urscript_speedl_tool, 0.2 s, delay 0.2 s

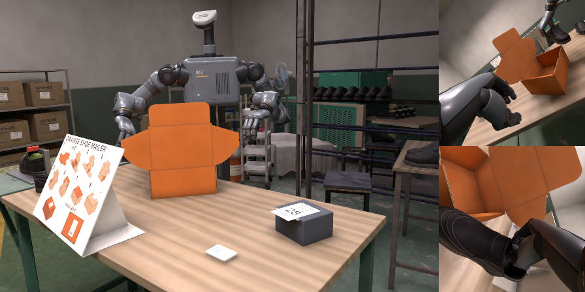R -393 286 1332, -34 91 -24, 60 1 -80, 0, tips 16 39 123, 24 53 124, 6 51 124, -13 48 121. L 122 273 1452, -20 94 -28, 53 34 78, 30, tips 17 -24 123, 26 -70 124, 6 -70 124, -15 -70 121. Base. Camera 1239, -1 21 98, 100 4 0

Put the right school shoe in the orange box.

speedl(in_tool([0.192, 0.089, -0.113, 0.35, 0.01, 0.71]), a=5) # right
rq_move(255) # right
set_thumb([0.000, 0.000, 0.000]) # right
set_index([0.000, 0.000, 0.000]) # right
set_middle([0.000, 0.000, 0.000]) # right
set_ring([0.000, 0.000, 0.000]) # right
speedl(in_tool([0.000, 0.000, 0.000, 0.00, 0.00, 0.00]), a=5) # left
rq_move(176) # left
set_thumb([0.000, 0.000, 0.000]) # left
set_index([0.000, 0.000, 0.000]) # left
set_middle([0.000, 0.000, 0.000]) # left
set_ring([0.000, 0.000, 0.000]) # left
set_base([0.000, 0.000, 0.00])
